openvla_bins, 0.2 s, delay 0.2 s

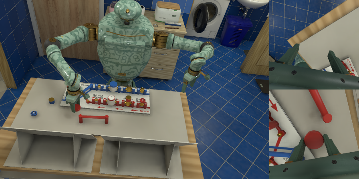R -340 100 1253, -11 72 68, -26 64 -72, 50. L 329 -11 1341, -10 72 68, -73 42 -55, 79. Base. Camera 1045, 11 -72 -68

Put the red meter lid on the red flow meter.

165 113 137 128 122 123 88 128 128 128 128 128 128 184 128 128 128
